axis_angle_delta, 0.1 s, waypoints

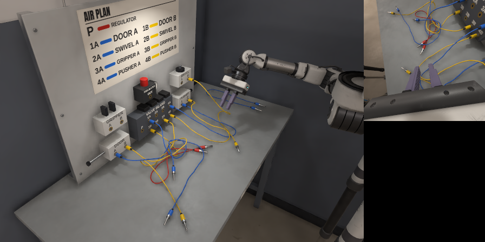R 678 -90 990, 8 61 -79, 99 -12 1, 22. Base. Camera 288 804 1576, 47 -67 -57, -82 -57 0

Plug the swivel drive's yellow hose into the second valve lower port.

position: -4.6 1.3 -4.7; rotation: 0.05 0.02 1.00 24.5
base: 0.0 0.0 0.0
